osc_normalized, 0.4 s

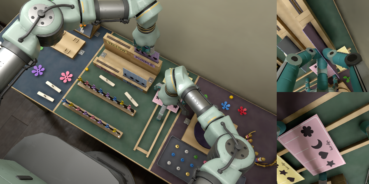R 547 -118 13, -1 0 -100, -55 84 0, 136, tips 0 -75 147, 66 38 147, -66 38 146. L 649 49 156, 9 -3 -100, 100 -3 9, 0, tips 0 8 146, 6 -5 146, -6 -4 146. Base. Camera 224 -139 897, 32 16 -93, 51 -86 3

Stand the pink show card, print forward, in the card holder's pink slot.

[0.000, 0.000, 0.000, 0.000, 0.000, 0.000, -0.90, 0.000, 0.000, 0.000, 0.000, 0.000, 0.000, -0.007, 0.002, 0.006, 0.001, -0.009, -0.013, 0.000, 0.000, 0.000, 1.00, 0.000, 0.000, 0.000, 0.000, 0.000, 0.000, 0.000, 0.000, 0.000, 0.000, 0.000, 0.000]
